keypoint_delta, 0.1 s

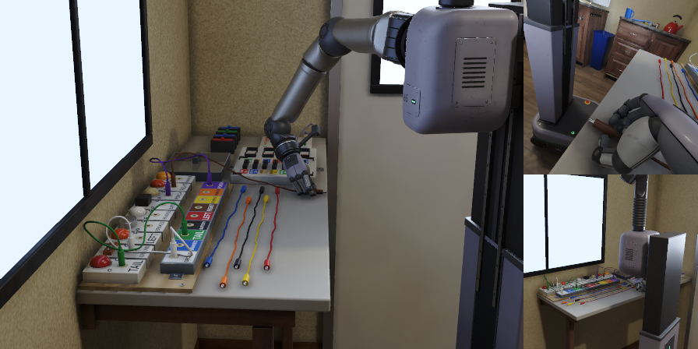R 131 551 1713, 51 86 -5, -10 0 -100, 10, tips 14 23 90, 14 56 92, 5 37 63, -8 34 55. Base. Camera 543, 0 28 96, 100 0 0

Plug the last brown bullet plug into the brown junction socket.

R500501500500501504499501495t500500500i500500500m500500500r500500500
